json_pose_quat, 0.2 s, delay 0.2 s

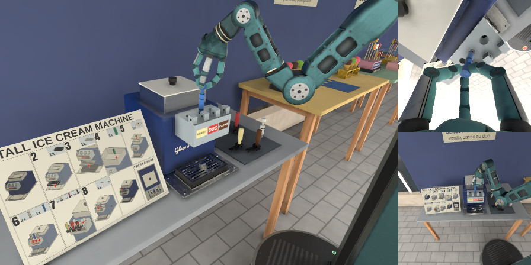R 533 146 1072, 16 20 -97, -97 20 -12, 16, tips 0 -14 150, 15 9 151, -16 9 151. Base. Camera 175 843 1312, 40 -78 -47, -87 -48 5
{"arm": {"position": [0.533, 0.146, 1.072], "rotation": [0.128, -0.631, 0.765, 0.025], "gripper": 0.016, "thumb": [0.000, -0.014, 0.150], "index": [0.015, 0.009, 0.151], "middle": [-0.016, 0.009, 0.151]}, "base": [0.000, 0.000, 0.000]}

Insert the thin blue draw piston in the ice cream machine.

{"arm": {"position": [0.533, 0.146, 1.047], "gripper": 0.028, "thumb": [0.000, 0.016, 0.129], "index": [-0.023, -0.011, 0.117], "middle": [0.023, -0.014, 0.116]}}
